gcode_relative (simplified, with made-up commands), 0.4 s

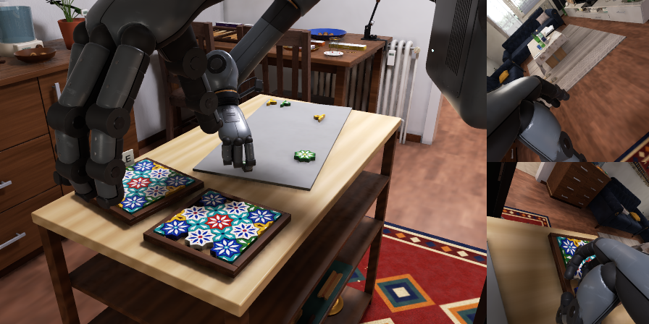R 476 -141 848, 1 1 -100, -42 91 1, 9, tips 17 29 108, 25 64 109, 6 44 74, -13 40 66. L 428 443 1162, 0 1 -100, -49 -87 0, 96, tips 17 13 122, 29 -106 123, 6 -107 125, -18 -107 121. Base. Camera 315 716 1285, 16 -89 -44, -99 -17 -1

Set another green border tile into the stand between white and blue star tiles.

T1 G91 G1 X0.4 Y-73.3 Z-22.3 A-0.1 B-0.1 C28.6 S9.0
